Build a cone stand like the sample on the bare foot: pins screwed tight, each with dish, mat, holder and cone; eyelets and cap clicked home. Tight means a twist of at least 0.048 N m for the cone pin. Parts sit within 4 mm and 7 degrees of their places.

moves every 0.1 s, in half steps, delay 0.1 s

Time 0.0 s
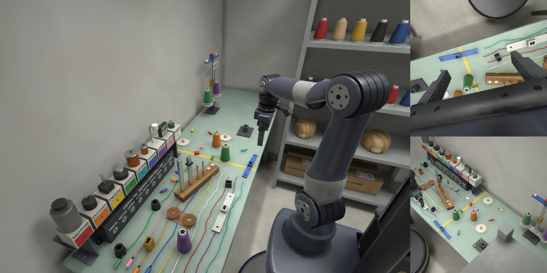C534 R557634445499600500461499408110e584551369

hold
B501496500
B504487500
B507475500
B511463500
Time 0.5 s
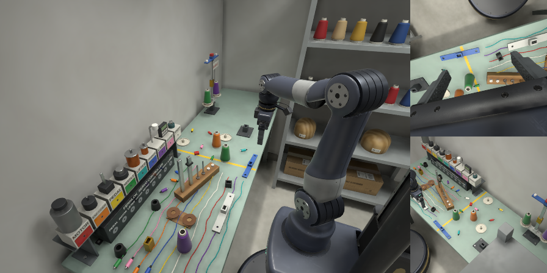C534 R558634448499600500461500408110e584551372

B514453500
B516446500
B517441499
B517441499
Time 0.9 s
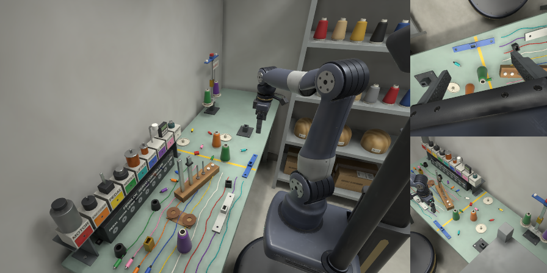C534 R560634471499600500461499408110e586551392

B517441500
B516445500
B514452500
B511463500
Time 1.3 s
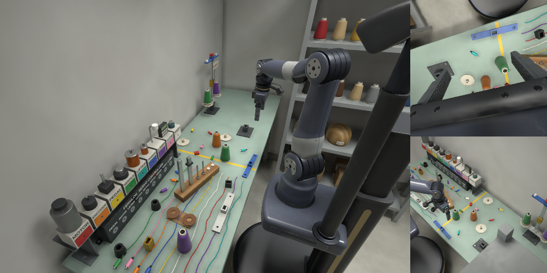C534 R563634497499600500461499408110e589551418

B507474500
B504486500
hold
hold
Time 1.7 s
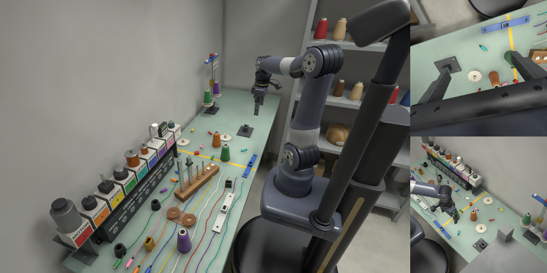C534 R564634508499600499461499408110e591551431

hold
hold
hold
hold
R492510488
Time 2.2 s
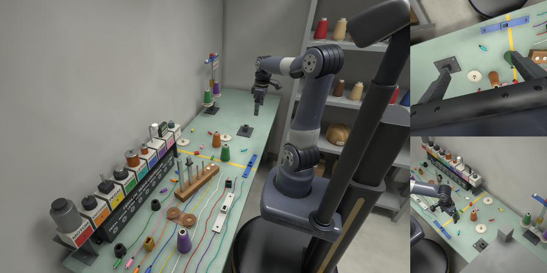C534 R564634507499600500461499408110e591551431

R483522474
R471536456500498500500
R462548439500496500500
R455556430500494500500
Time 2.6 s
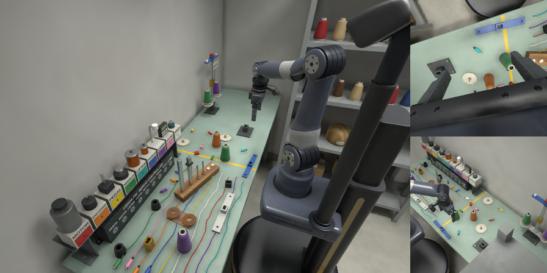C534 R560640500500600500462499408110e591551429

R454556427500492500460
R452558426499492502460
R454560427499492502460
R454560427499492502460
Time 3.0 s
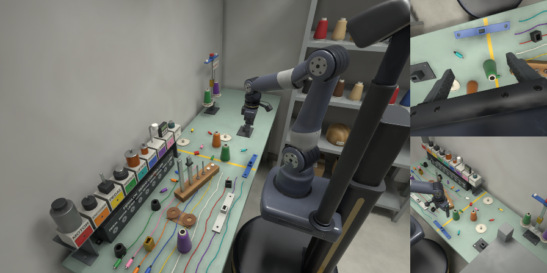C534 R550653484500600500467500406091e593551426

R452560426499492502460
R452560428500494500463
R453560429500494500500
R454564427497492501500
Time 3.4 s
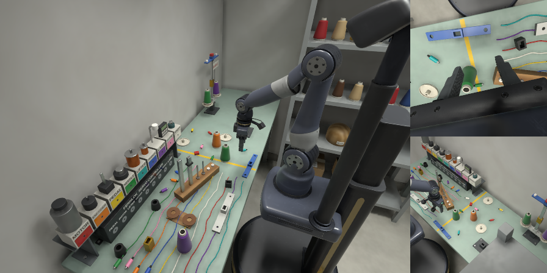C534 R539666468500600500472500404055e589551429

R453564429497492501500
R453566429499492502500
R454568432499492502500
R460568438499492502500
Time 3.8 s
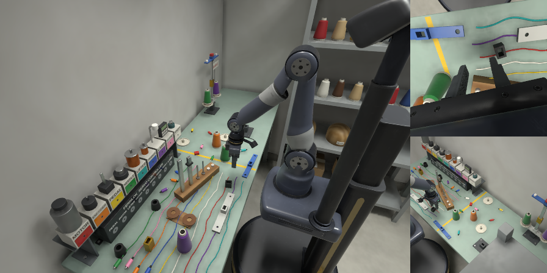C534 R530681452500600500478500403040e577553433

R468562450499494502500
R479550468497496501500
R487534484
R496518494500498500500
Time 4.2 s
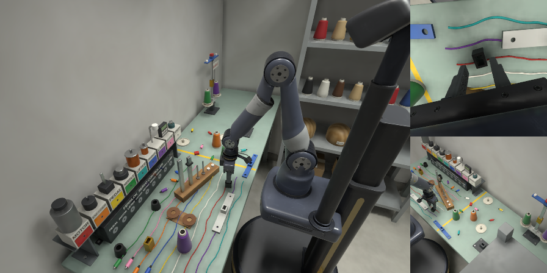C534 R524693443500600500481500402040e560557434

hold
hold
hold
hold
R501520503
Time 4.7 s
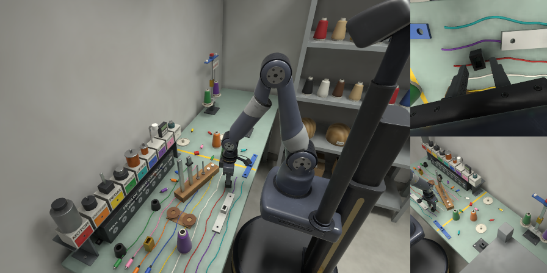C534 R523694442500600500482500402040e557559435

R501540503
R502540501
R502530501
R502518501499500502500
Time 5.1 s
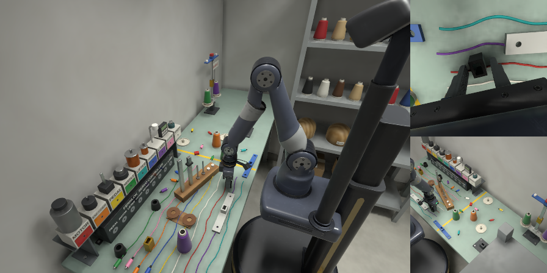C534 R524702442500600500482500402040e550562436

hold
hold
R502498501500500500460
hold
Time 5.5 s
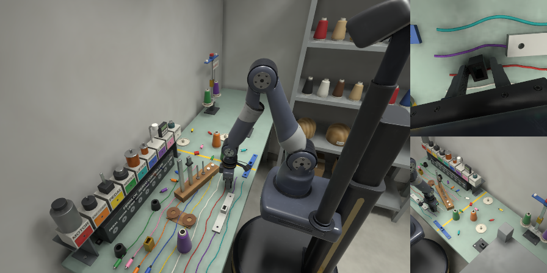C534 R524703443500600500482500402040e547564437

hold
hold
hold
hold
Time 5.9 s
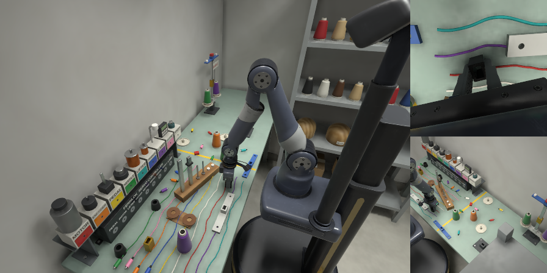C534 R524703443500600500482500402023e547564437

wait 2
R502480505
R505458515500496500500
R514450545500490500500
R524450574500484500500
R529458594500476500500
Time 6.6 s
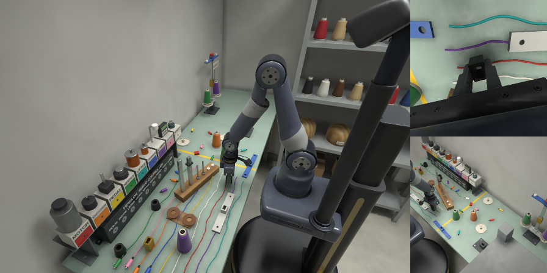C534 R525696447500600500486500401023e555559438

R533468600501470498500
R531476603503466499500
R533482604503464499500
R532484606503462499500
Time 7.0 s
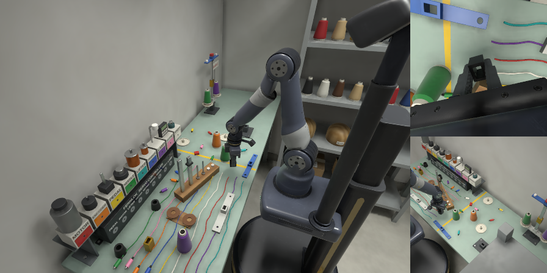C534 R531689468499600499507499400023e566557445

R534486607501462498500
R532488606501462498500
R532490606502464501500
R534492607502464501500
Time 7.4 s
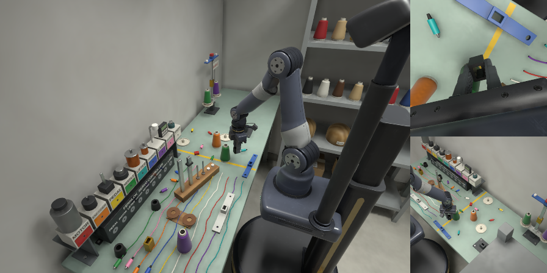C534 R538685490500600499534499406023e569558454

R533494604503462499500
R532496606503462499500
R532496608500462500500
R531498603500464500500
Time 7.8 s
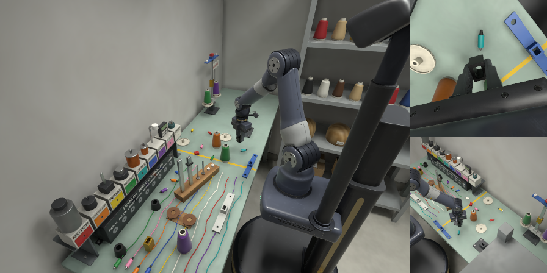C534 R545684514499600500559500419023e572562465

R532500606503464499500
R533504604503464499500
R532506602502464501500
R530510596502466501500
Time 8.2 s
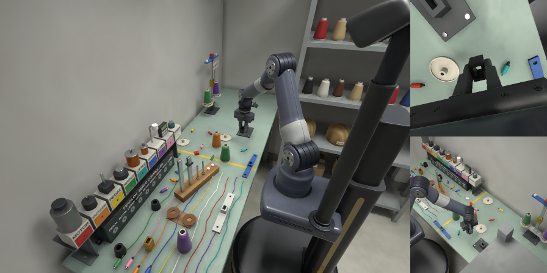C534 R552684537499600500579500439023e574569478

R527514587502468501500
R517518559500476500500
R511520532501486498500
R504512512503494499500
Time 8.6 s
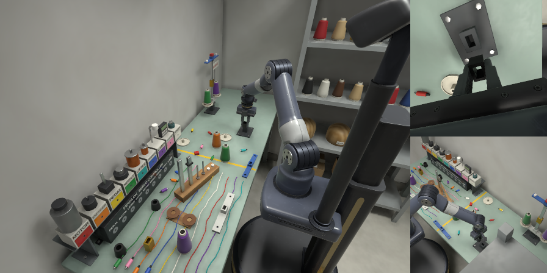C534 R557687555499600499591501458023e575579490

R501502503502498501500
hold
hold
hold
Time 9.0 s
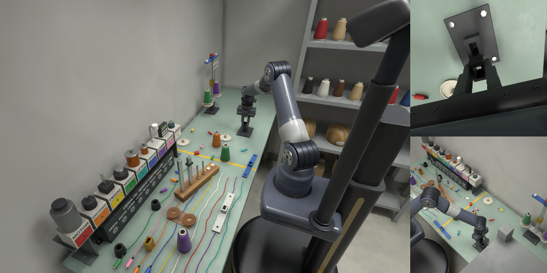C534 R558689557499600500592501461023e575580491

hold
hold
R500498496
hold
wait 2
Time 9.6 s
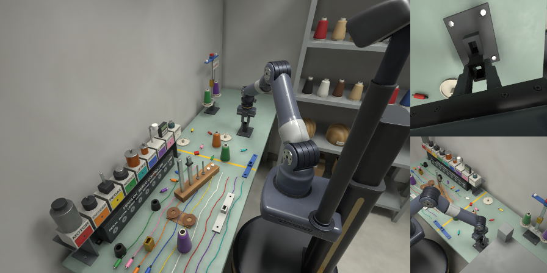C534 R558689557499600500592501461023e575580491

R504498506
R507498516
R510500523
R513502527
R511506522
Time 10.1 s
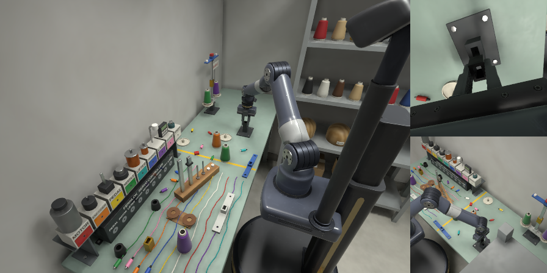C534 R559689560499600500592501461023e576582493

R505508513
R503508503
R500508500
hold
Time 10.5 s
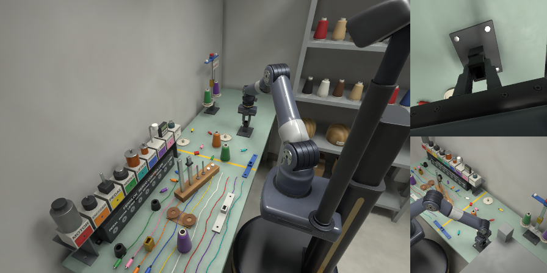C534 R560690563499600500592501461023e577584495

hold
R501500498
hold
R501500498500500500514
hold
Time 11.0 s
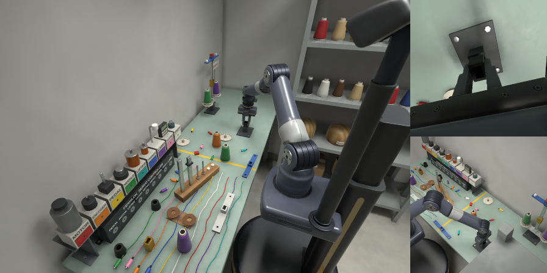C534 R560691563499600500592501461024e576585495

hold
hold
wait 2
R500478500
R499460493
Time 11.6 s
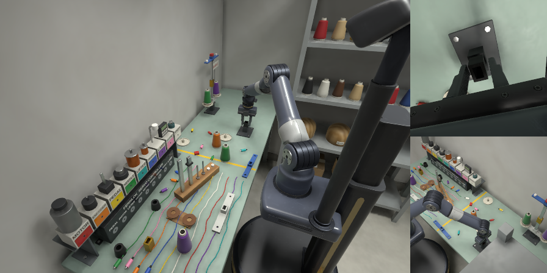C534 R560691563499600500592501461037e576585495

R491458464
R482464434
R476476410
R473486396
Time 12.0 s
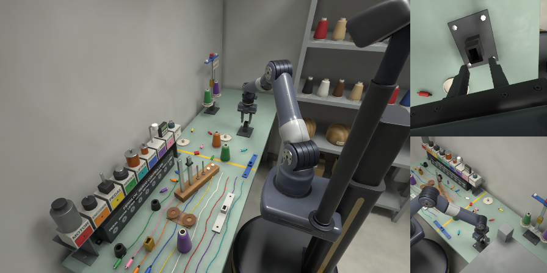C534 R558683556499600500592501461037e576577488

R470494395
R470496393
R470498393
R470498393498500499503
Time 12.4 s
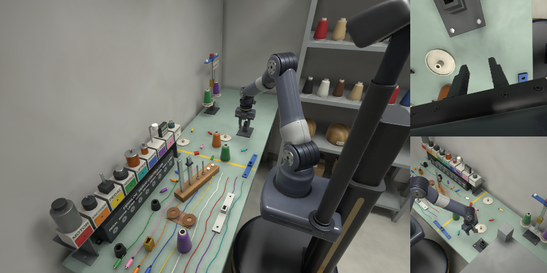C534 R551681531499600501592501461037e574565471

R470500393
R471500395
R471502395
R470502393
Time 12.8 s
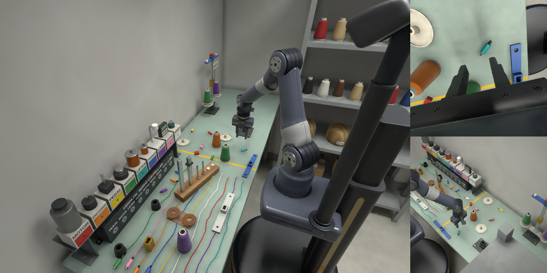C534 R546682511500600500592500461040e573560461

R471502395
R470502395
R470504393
R470504395
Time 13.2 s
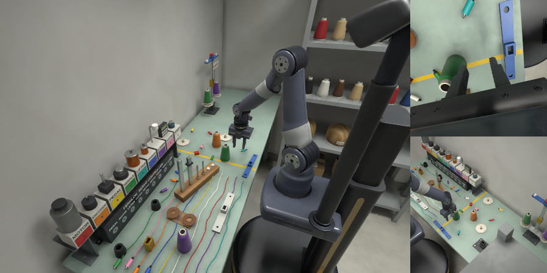C534 R539682487500600500592500461040e572556449

R471504395
R470506395
R470506395
R469506397
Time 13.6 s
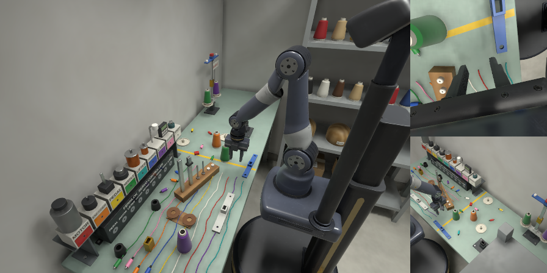C534 R532684461500600500592500461040e571554437

R469506397
R469508397
R469510397
R469510397
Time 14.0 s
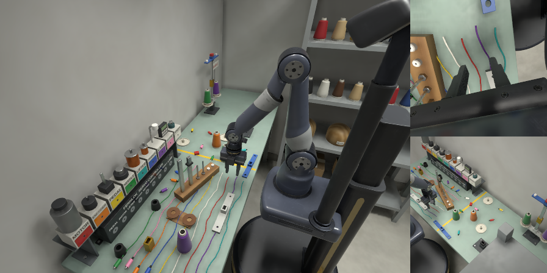C534 R527685441501600500592500461040e569554432

R469512397
R469514397
R469518401
R473522413
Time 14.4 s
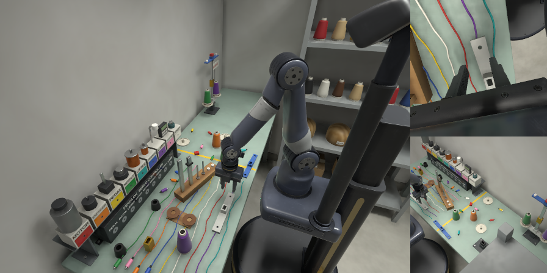C534 R520688416500600500592500461040e560557421

R480524438
R487522464
R495512487
hold
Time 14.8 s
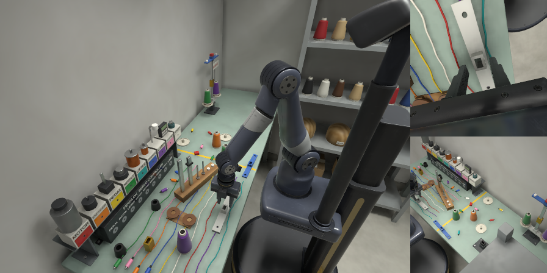C534 R517693405501600500592499461040e554560415

R500498500
hold
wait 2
R499500502
R500500504
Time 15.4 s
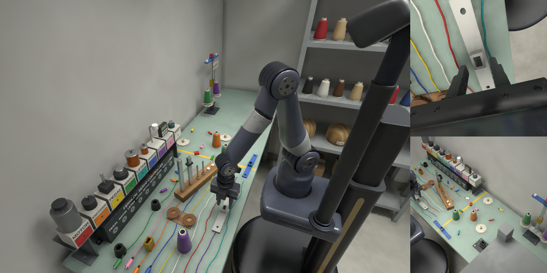C534 R516693404500600500592499461040e554560415

hold
hold
hold
R502518501
R502536501
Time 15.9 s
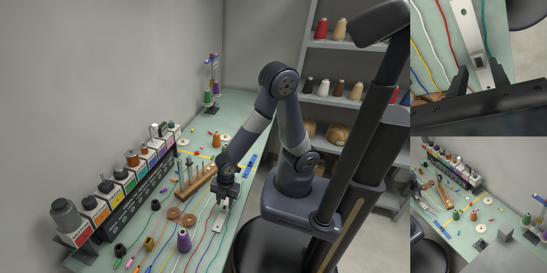C534 R516693405500600500592499461040e554560416

R502536501
R502526501
R502514501
hold
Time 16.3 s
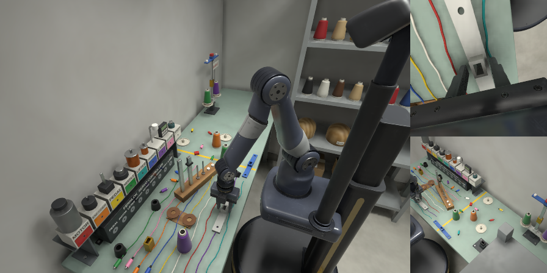C534 R516700405500600500592499461040e547564414

hold
R502500501499500502460
hold
hold
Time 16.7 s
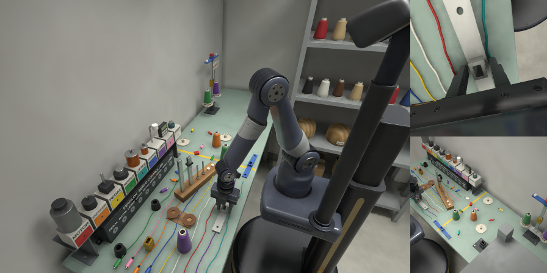C534 R517701405500600500592500461037e547564413

hold
hold
hold
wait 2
R508484512
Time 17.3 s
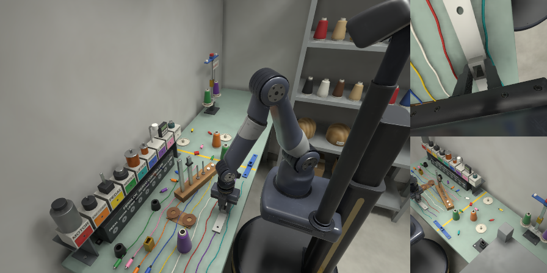C534 R517701405500600499592500461024e547564413

R517470528
R532464554
R544466578
R548470593
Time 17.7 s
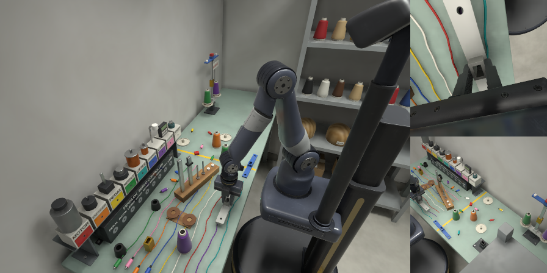C534 R521695413500600499592500461024e553560418

R549474598
R548478600
R546478603
R543478606
